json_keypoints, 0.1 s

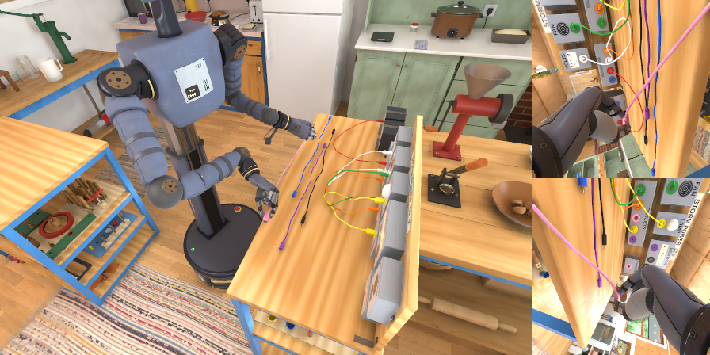R 483 -91 951, 44 -69 -57, 85 53 1, 4, tips 15 34 124, 15 62 126, 7 45 63, -10 43 56, -22 42 51. L 357 371 953, 9 81 -58, -99 12 1, 5, tips 16 -33 124, 16 -60 126, 7 -45 63, -10 -43 56, -22 -41 51. Base. Camera 895 -493 1691, -50 51 -70, 76 65 -7
{"right": {"points": [429.5, -8.1, 1018.9, 472.5, -97.6, 950.4, 492.9, -84.7, 950.6], "thumb": [15.0, 34.1, 124.1], "index": [15.3, 61.6, 125.7], "middle": [6.9, 44.7, 62.8], "ring": [-10.2, 42.9, 56.0], "little": [-21.8, 42.0, 51.0]}, "left": {"points": [346.0, 273.8, 1022.4, 344.6, 372.6, 953.2, 369.3, 369.6, 952.9], "thumb": [15.6, -32.7, 124.5], "index": [15.6, -59.9, 126.1], "middle": [6.7, -45.3, 62.9], "ring": [-10.5, -43.0, 55.7], "little": [-22.0, -41.5, 51.3]}, "base": [0.0, 0.0, 0.000]}

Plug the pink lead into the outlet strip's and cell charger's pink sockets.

{"right": {"points": [428.0, -41.9, 1038.7, 481.4, -125.4, 970.4, 497.0, -113.0, 970.4], "thumb": [16.1, 42.7, 121.4], "index": [16.4, 53.1, 123.4], "middle": [6.8, 45.0, 63.1], "ring": [-10.4, 43.0, 55.1], "little": [-21.1, 41.3, 51.0]}, "left": {"points": [351.3, 230.1, 1040.7, 367.0, 327.0, 971.0, 386.3, 321.7, 970.8], "thumb": [16.3, -42.4, 121.9], "index": [17.5, -49.9, 123.1], "middle": [6.7, -45.4, 63.0], "ring": [-9.8, -42.5, 55.6], "little": [-21.4, -40.7, 51.4]}}
